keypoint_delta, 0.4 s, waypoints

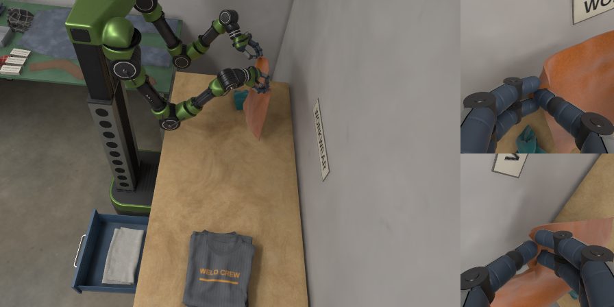R 284 1125 1169, 69 69 21, -52 68 -52, 0, tips 0 -8 145, 12 6 147, -12 6 147. L 260 1126 1395, 85 52 -13, -33 33 -88, 0, tips 0 5 145, 12 -5 147, -12 -4 146. Base. Camera 2432, 8 82 57, 99 -10 0

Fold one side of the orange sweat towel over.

R540485454512485496512488499t500514493i500489495m500489495 L561484463504488489506486487t500471481i500525486m500520489 B500500500
